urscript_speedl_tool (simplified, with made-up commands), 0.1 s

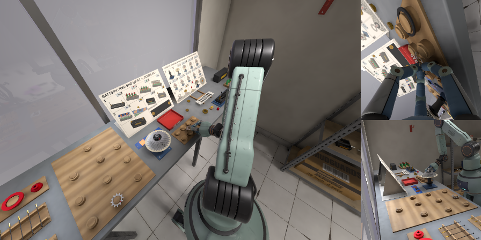R 82 632 501, -61 56 56, -38 42 -83, 0, tips 0 -6 146, 8 5 146, -6 3 146. Base. Camera 673, 0 74 67, 100 0 0

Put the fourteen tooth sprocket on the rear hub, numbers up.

speedl(in_tool([-0.028, -0.023, -0.023, 0.00, 0.00, 0.00]), a=5)
rq_move(245)
set_thumb([0.000, 0.000, 0.000])
set_index([0.000, 0.000, 0.000])
set_middle([0.000, 0.000, 0.000])
set_base([0.000, 0.000, 0.00])
